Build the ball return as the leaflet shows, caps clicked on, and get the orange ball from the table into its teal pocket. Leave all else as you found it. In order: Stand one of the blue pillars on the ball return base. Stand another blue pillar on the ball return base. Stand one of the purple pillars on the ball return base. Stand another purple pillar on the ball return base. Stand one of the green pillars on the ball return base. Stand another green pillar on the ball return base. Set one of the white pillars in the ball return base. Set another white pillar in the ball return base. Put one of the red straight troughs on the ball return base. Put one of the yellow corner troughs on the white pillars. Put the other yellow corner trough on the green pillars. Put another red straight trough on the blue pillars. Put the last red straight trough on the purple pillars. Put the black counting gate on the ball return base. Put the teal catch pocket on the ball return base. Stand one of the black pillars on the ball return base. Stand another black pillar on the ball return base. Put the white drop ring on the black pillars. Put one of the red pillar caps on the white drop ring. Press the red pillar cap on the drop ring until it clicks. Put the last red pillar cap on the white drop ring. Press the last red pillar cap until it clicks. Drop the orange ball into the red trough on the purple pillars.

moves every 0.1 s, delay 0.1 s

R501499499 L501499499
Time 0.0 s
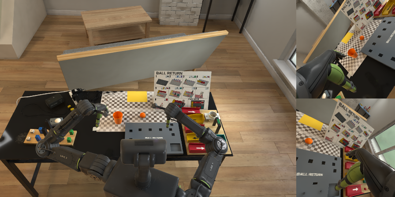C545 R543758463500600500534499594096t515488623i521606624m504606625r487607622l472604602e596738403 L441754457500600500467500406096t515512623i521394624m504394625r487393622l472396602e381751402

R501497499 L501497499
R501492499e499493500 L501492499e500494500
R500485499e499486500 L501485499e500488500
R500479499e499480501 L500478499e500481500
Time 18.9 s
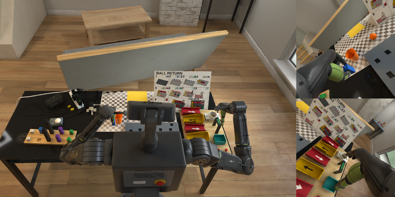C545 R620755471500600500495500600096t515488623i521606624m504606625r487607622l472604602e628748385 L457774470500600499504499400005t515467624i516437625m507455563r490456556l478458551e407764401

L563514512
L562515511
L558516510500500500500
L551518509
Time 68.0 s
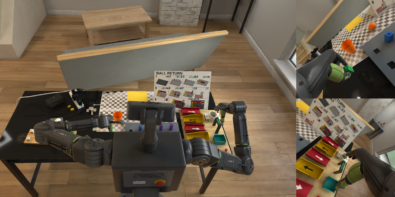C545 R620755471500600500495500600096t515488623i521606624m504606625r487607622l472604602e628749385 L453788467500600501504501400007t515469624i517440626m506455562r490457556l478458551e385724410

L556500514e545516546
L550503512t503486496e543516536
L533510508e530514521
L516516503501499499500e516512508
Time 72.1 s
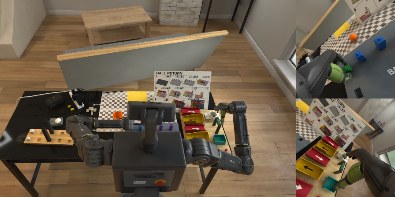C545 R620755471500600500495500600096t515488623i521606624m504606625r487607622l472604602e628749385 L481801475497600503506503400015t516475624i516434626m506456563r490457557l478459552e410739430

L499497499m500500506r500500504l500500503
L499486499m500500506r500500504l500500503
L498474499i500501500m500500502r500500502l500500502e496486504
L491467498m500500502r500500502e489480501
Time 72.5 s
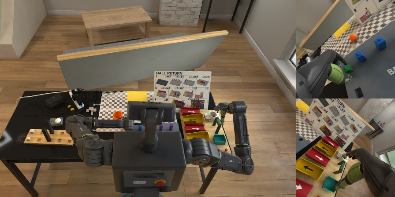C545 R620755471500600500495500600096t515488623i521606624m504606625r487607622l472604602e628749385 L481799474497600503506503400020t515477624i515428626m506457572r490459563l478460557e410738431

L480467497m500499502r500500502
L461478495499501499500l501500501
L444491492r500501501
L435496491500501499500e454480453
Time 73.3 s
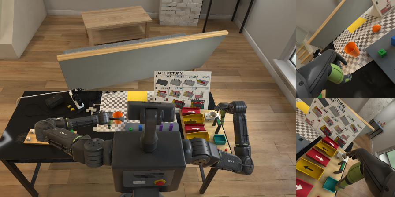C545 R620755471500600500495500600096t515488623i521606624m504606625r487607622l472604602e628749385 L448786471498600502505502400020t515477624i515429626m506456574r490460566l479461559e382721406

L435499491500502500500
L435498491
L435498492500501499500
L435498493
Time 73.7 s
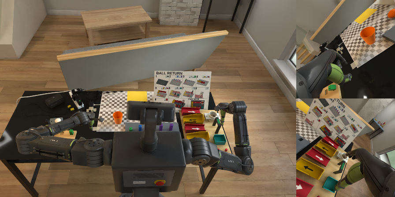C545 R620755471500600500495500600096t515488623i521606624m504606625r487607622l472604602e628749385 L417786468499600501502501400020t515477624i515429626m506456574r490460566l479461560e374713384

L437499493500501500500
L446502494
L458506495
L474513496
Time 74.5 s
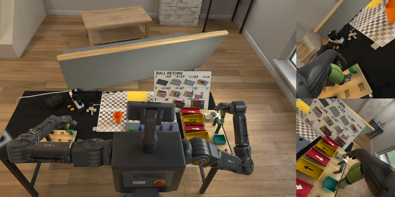C545 R620755471500600500495500600096t515488623i521606624m504606625r487607622l472604602e628749385 L383792464500600500500500400020t515477624i515429626m506456574r490460566l479461560e373709373

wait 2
L500499500
hold
L501499500
L501499501
hold
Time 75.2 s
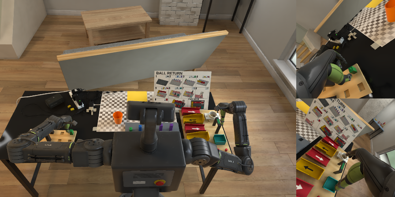C545 R620755471500600500495500600096t515488623i521606624m504606625r487607622l472604602e628749385 L383792465500600500500500400020t515477624i515429626m506456574r490460566l479461560e373709373

hold
hold
L501509501
L501518502
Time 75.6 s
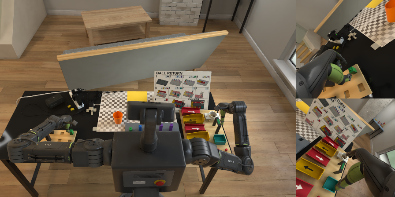C545 R620755471500600500495500600096t515488623i521606624m504606625r487607622l472604602e628749385 L383792465500600500500500400020t515477624i515429626m506456574r490460566l479461560e373709374

L500522502
L499519501t500495500i500506500
L500511500
Lt500495500i500507500
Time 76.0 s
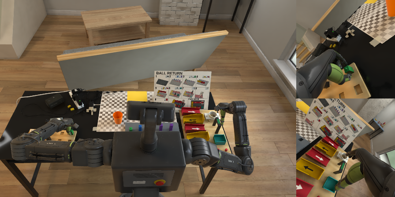C545 R620755471500600500495500600096t515488623i521606624m504606625r487607622l472604602e628749385 L383801466500600500500500400016t515475624i515432626m506456574r490460566l479461560e373712378

L501499499t500495500i500507500
Lt500496500i500507500
Lt500496500i501507500
Lt500497499i501505498
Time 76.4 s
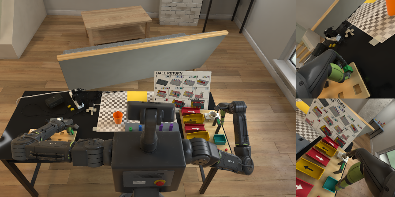C545 R620755471500600500495500600096t515488623i521606624m504606625r487607622l472604602e628749385 L383801466500600500500500400008t515471625i515438626m506456574r490460566l479461560e373712378

Lt501492497i502509496m500500498r500500498l500499498
Lt501486496i502513495m500500497r500500497l501500497
Lt501484495i502514495l501499497
L500498500t501485496m500500497r500500497l501499497
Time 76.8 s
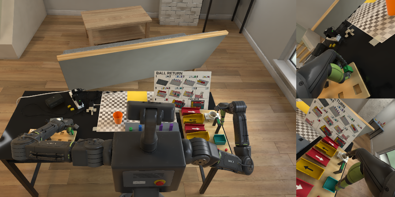C545 R620755471500600500495500600096t515488623i521606624m504606625r487607622l472604602e628749385 L383801466500600500500500400007t515470624i516440625m506456572r490460564l479461558e373712378

L500491500m500500497r500500497
L502484500t502486496m500500497l500500498
L510477499m500500497r500500497l500500498
L521475498500499500500
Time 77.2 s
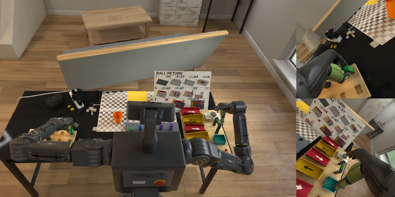C545 R620755471500600500495500600096t515488623i521606624m504606625r487607622l472604602e628749385 L384797466500600500500500400007t515470624i516440625m507456569r490460561l479460555e373711377

L539482497m500500497r500499497l500499498
L554491495
L562496495m500500497r500499498l500499498
L563497496500499500500e501507522
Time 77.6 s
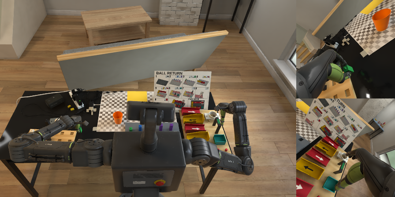C545 R620755471500600500495500600096t515488623i521606624m504606625r487607622l472604602e628749385 L402791464499600501501501400007t515470624i516440625m507456566r490459558l478459553e373710376

L564497496m500500497r500499499
L564495496500499500500
L564498494
L564497495500499500500m500499500r499499499l500499499
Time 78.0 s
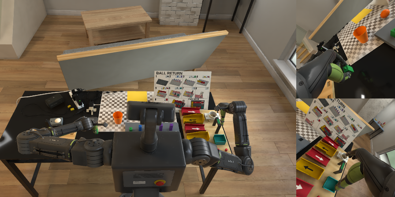C545 R620755471500600500495500600096t515488623i521606624m504606625r487607622l472604602e628749385 L430789462499600501503501400007t515470624i516440625m507456563r490458557l478459551e375715387

L563497495
L562496495500499500500e528523553
L563497495e536523556
L562497496500499500500e544524554
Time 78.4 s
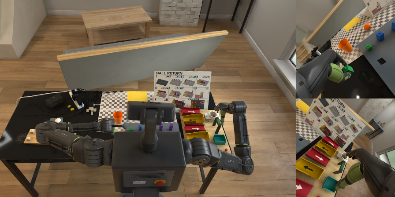C545 R620755471500600500495500600096t515488623i521606624m504606625r487607622l472604602e628749385 L457788459499600502505502400007t515470624i516440625m507455563r490458556l478458551e384725407

L558500495e547525546
L550504495500499500500e546523536
L533511496e533518521
L516516498
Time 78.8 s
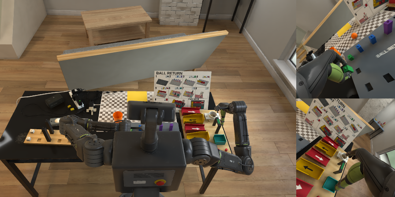C545 R620755471500600500495500600096t515488623i521606624m504606625r487607622l472604602e628749385 L481789457499600502506502400007t515470624i516440625m507455563r490458556l478458551e403735427

L504515499
L500509499
L499503499
hold
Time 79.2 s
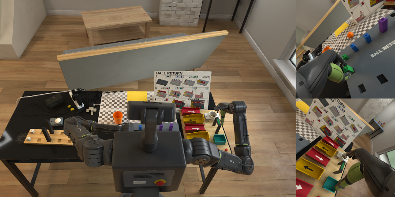C545 R620755471500600500495500600096t515488623i521606624m504606625r487607622l472604602e628748385 L483795457499600501506501400007t515470624i516440625m507455563r490458556l478458551e408739428

hold
hold
hold
L498499499
hold
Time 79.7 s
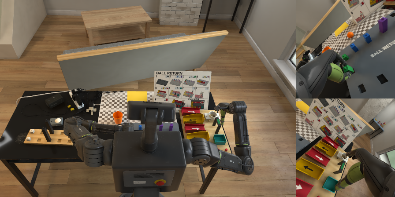C545 R620755471500600500495500600096t515488623i521606624m504606625r487607622l472604602e628749385 L483795457499600501506502400007t515470624i516440625m507455563r490458556l478458551e408739428

hold
hold
L498502499499499500500
L498504500499498500500
L498505500499498500500
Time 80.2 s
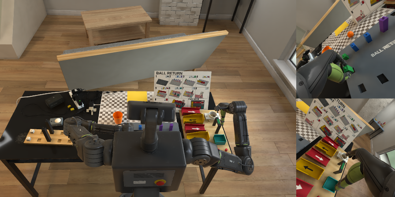C545 R620755471500600500495500600096t515488623i521606624m504606625r487607622l472604602e628749385 L483795457499600501507501400007t515470624i516440625m507455563r490458556l478458551e408739428

L499504500
L499503499
L499503499
L499503499
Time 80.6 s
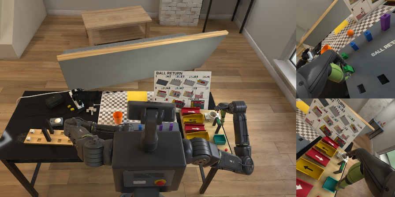C545 R620755471500600500495500600096t515488623i521606624m504606625r487607622l472604602e628749385 L482797457499600500508500400007t515470624i516440625m507455563r490458556l478458551e408740428

L500502499
L500502499
L499503499
hold
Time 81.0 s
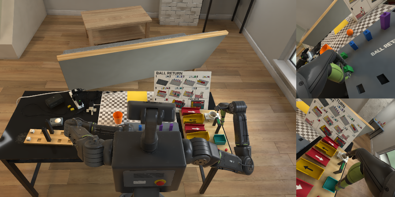C545 R620755471500600500495500600096t515488623i521606624m504606625r487607622l472604602e628749385 L482799457499600500508500400007t515470624i516440625m507455563r490458556l478458551e408741427

hold
Lt503485496i502513496r500499500
hold
hold
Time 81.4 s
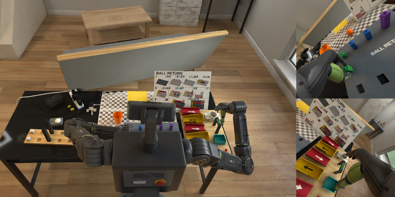C545 R620755471500600500495500600096t515488623i521606624m504606625r487607622l472604602e628749385 L482799457499600500508500400007t516469624i516440626m507455563r490457556l478458551e408741427

L499503500
L500506500500501501500t501490497i501511497
L500505500t500497499i500504499
Lt500501500i500499500
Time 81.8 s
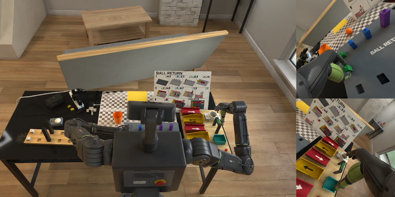C545 R620755471500600500495500600096t515488623i521606624m504606625r487607622l472604602e628749385 L482801457498600500507500400007t516469624i515439626m507455563r490457556l478458551e408742427

Lt500503500i500496500
Lt501504500i500494500
L499500499t500508500i500489500m500502503r500502503l500502503
Lt500506500i500493500m500501504r500503504l501503504
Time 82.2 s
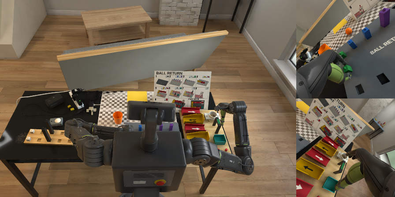C545 R620755471500600500495500600096t515488623i521606624m504606625r487607622l472604602e628749385 L482801457498600500507500400014t516473624i515435626m507455563r490457556l478458551e409742427

Lt499503500m500502507r500501505l500501504
Lt499500500m500501507r500501503l501501502
Lm499500506r500500502l500500502
L499497500m499499504r500500502
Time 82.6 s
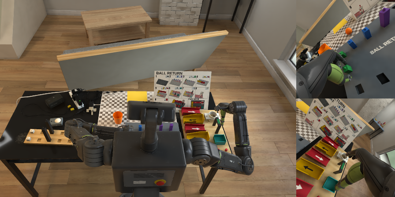C545 R620755471500600500495500600096t515488623i521606624m504606625r487607622l472604602e628749385 L482801457498600500507500400020t515478624i515429626m507457571r490459561l478460555e408742427

L499486500r500500502l500500502
L498473499r500500502e497487506
L491465498500498500500r500500502l501500502e492482505
L481463498500495500500r500500502e485480499
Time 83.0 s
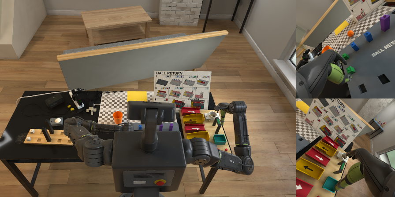C545 R620755471500600500495500600096t515488623i521606624m504606625r487607622l472604602e628749385 L482794457498600500508500400020t515478624i516429626m506456574r490459563l478460557e408740428

L461471497500490500500r500500502l501500502e472481484
L443480496500485500500e461480470
L434486495500483500500e457479460
L434487494500483500500e460477456
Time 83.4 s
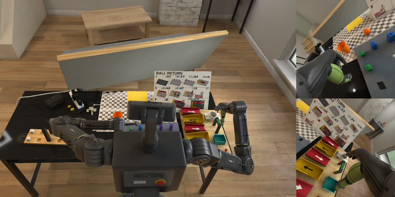C545 R620755471500600500495500600096t515488623i521606624m504606625r487607622l472604602e628749385 L463783457498600500525500403020t515478624i516429626m506456574r490459566l479461559e396731422

L434487495500482500500e464477452
L434487495500482500500e469474450
L434487495500482500500
L433487495500482500500
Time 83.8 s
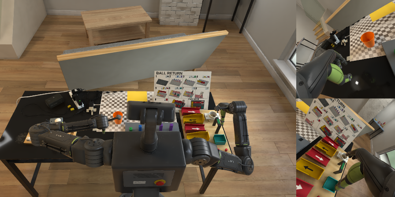C545 R620755471500600500495500600096t515488623i521606624m504606625r487607622l472604602e628749385 L435778455499600500549500413020t515478624i516429626m506456574r490459566l479460559e380721402

L433487495500483500500
L434487496500483500500
L434487496500483500500
L434487496500483501500
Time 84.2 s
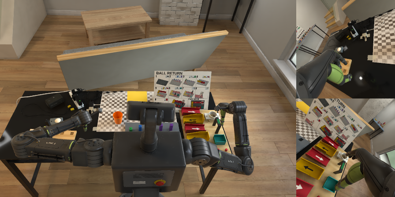C545 R620755471500600500495500600096t515488623i521606624m504606625r487607622l472604602e628749385 L406772454500600499570500428020t515478624i516429626m506456574r490459566l479460559e373711381

L434486496500482501500
L434487495500482500500
L434487495500483500500
L434487496500483501500
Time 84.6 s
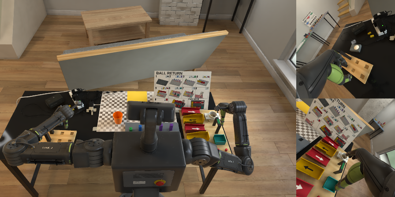C545 R620755471500600500495500600096t515488623i521606624m504606625r487607622l472604602e628749385 L378767452500600499586499449020t515478624i516429626m506456574r490459566l479460559e373706369

L434487496500483501500
L434487496501483501500
L434486496501482501500
L435487496500483501500
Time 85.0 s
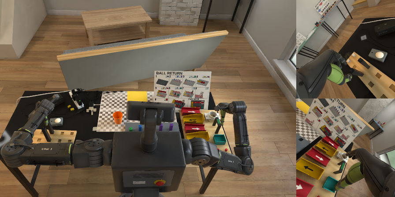C545 R620755471500600500495500600096t515488623i521606624m504606625r487607622l472604602e628749385 L349761451500600500596500472020t515478624i516429626m506456574r490459566l479460559e373704367

L440493496500484501500
L447501497500486501500
L461510498500489501500
L475518499500493501500
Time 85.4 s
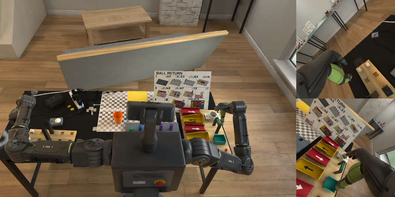C545 R620755471500600500495500600096t515488623i521606624m504606625r487607622l472604602e628749385 L324760450501600500600499494020t515478624i516429626m506456574r490459566l479460559e373707374

L486525499500496501500
L492528500500498501500
L497529500
L500529500
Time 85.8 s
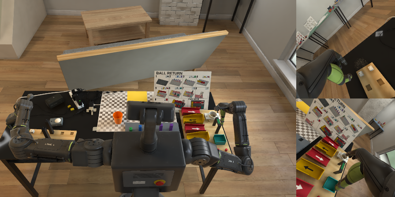C545 R620755471500600500495500600096t515488623i521606624m504606625r487607622l472604602e628749385 L318771450501600499600499500020t515478624i516429626m506456574r490459566l479460559e373710379

L501528500e500502506
L501528500
L500527500
L501529498
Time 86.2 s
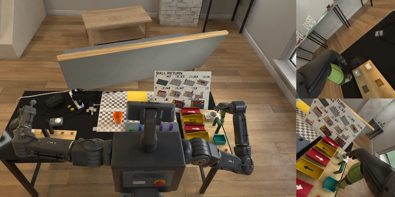C545 R620755471500600500495500600096t515488623i521606624m504606625r487607622l472604602e628749385 L318784450500600499600500500020t515478624i516429626m506456574r490459566l479460559e373712382

L501527499
L501523500
L500513500
hold
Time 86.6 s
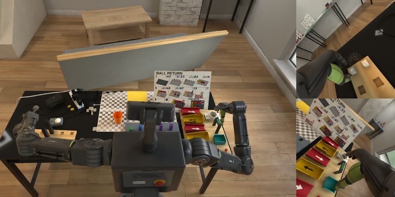C545 R620755471500600500495500600096t515488623i521606624m504606625r487607622l472604602e628749385 L318794450500600499600500500020t515478624i516429626m506456574r490459566l479460559e374716386

hold
hold
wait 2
L502498500
hold
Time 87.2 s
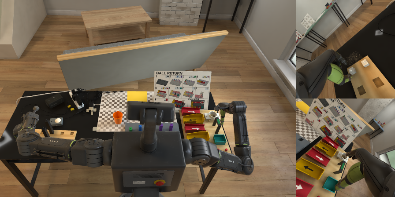C545 R620755471500600500495500600096t515488623i521606624m504606625r487607622l472604602e628749385 L318796450500600499600500500020t515478624i516429626m506456574r490459566l479460559e375716386

hold
hold
L500508499
L499516499
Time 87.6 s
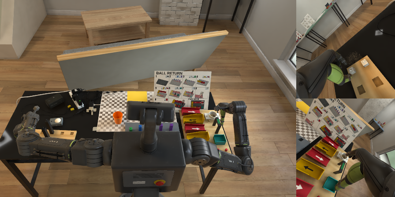C545 R620755471500600500495500600096t515488623i521606624m504606625r487607622l472604602e628749385 L318796450500600500600500500020t515478624i516429626m506456574r490459566l479460559e375716386

L500518500
L500515500t500495500i499506500
L500509500
Li500507499
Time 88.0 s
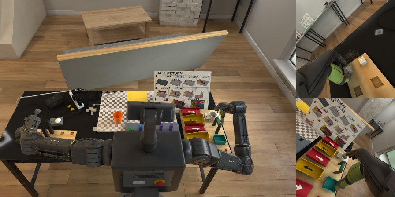C545 R620755471500600500495500600096t515488623i521606624m504606625r487607622l472604602e628749385 L318803450500600499600500500016t515475624i515431626m506456574r490459566l479460559e376720389

Lt500496500i501507499
Lt500496500i501506500
Lt500496500i500504500
Lt500500499i499500500
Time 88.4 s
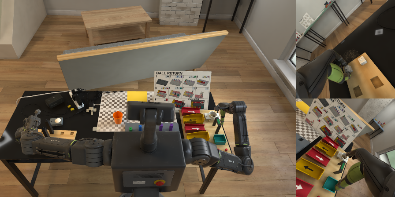C545 R620755471500600500495500600096t515488623i521606624m504606625r487607622l472604602e628749385 L318803450500600499600500500009t515471624i516438626m506456574r490459566l479460559e376720389

Lt500495498i500505498m500500499
Lt501489497i502511496m500500497r500500497l500500497
Lt501486496i502513495
L501497499m500500497r500500497
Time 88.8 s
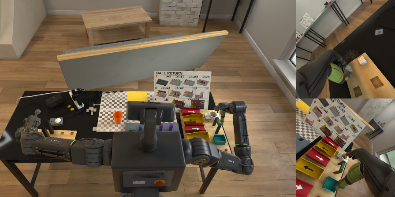C545 R620755471500600500495500600096t515488623i521606624m504606625r487607622l472604602e628749385 L318803450500600499600500500007t515470624i516440625m506456572r490459564l479460558e376720389

L501491500i502512496m500500497r500500497l501499498
L500482500m500500497l501499498
L500472499m500500497r500500497l501499498
L501462499m500500497r500500497l500500498
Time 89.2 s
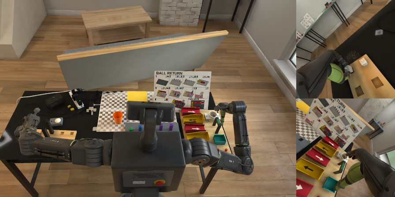C545 R620755471500600500495500600096t515488623i521606624m504606625r487607622l472604602e628749385 L318799450500600500600500500007t515469624i516440625m506456569r490459561l479460555e375718388

L501450500
L501440500m500500497r500499497l500500498
L501436500
L504436500m500500497l500499498
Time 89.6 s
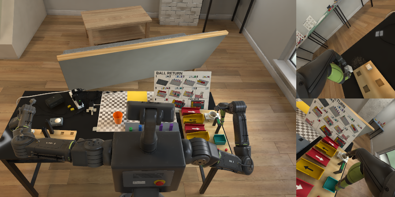C545 R620755471500600500495500600096t515488623i521606624m504606625r487607622l472604602e628749385 L318776450500600500600500500007t515469624i516440625m506456565r490459558l479459553e373712381

L518443499500501500500
L534454499500502500500m500499498r500499499
L550476499500504500500
L560497499500504499500
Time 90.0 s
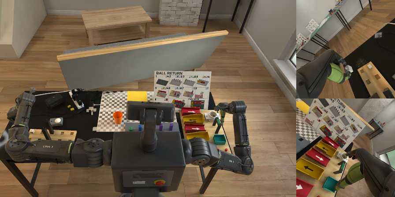C545 R620755471500600500495500600096t515488623i521606624m504606625r487607622l472604602e628749385 L328754449499600500600501498007t515469624i516440625m506455563r490458556l478459551e373707375

L565510498499504499500
L565513499499505499500
L565515499499505499500
L565515498499504499500
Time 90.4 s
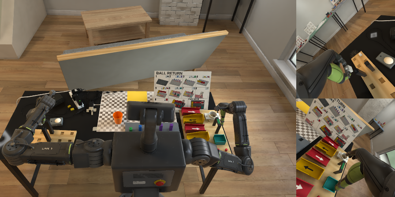C545 R620755471500600500495500600096t515488623i521606624m504606625r487607622l472604602e628749385 L355757448499600500600501491007t515469624i516440625m506455562r490458556l478459551e373705369

L566515498500504499500
L566515499500505498500
L565515499499507498500
L566515499499509499500e501511531
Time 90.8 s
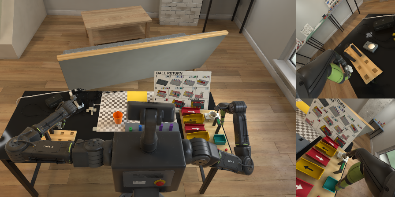C545 R620755471500600500495500600096t515488623i521606624m504606625r487607622l472604602e628749385 L382763447499600501599501484007t515469624i516440625m506455562r490458556l478459551e373707373

L565515499499510499500e504511536
L564513499499512499500
L564514498499514499500
L564514498500516499500
